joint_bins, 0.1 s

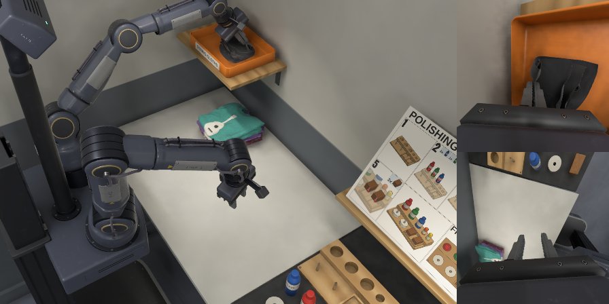R joints 23 -4 3 108 -8 63 51, 364 -349 332, 17 14 -97, -92 -32 -21, 34. L joints -8 52 1 32 -24 64 -83, 761 204 402, 57 0 -82, -82 0 -57, 3. Torso joints 585. Base. Camera -160 -1043 1404, 40 57 -72, 83 -55 3

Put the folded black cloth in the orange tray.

128 128 128 128 128 128 128 79 128 128 128 128 128 127 128 11 128 128 128 128
